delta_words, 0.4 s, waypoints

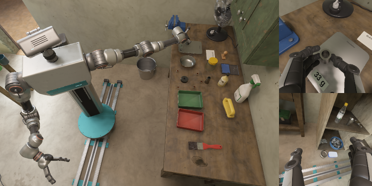R -556 1171 126, 73 52 -44, -29 -34 -89, 126, tips 0 -75 145, 23 74 147, 0 74 147, -23 74 147. L 420 1105 1237, 57 72 39, 57 0 -82, 22, tips 0 20 145, 23 -23 146, 0 -19 146, -23 -23 146. Base. Camera 1172, -3 86 51, 100 3 0

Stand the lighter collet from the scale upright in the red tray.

R right 0 L left 2 up 61 near 18 cw 1 close 15t500491497i500500500m500510497r500500500 B500500500
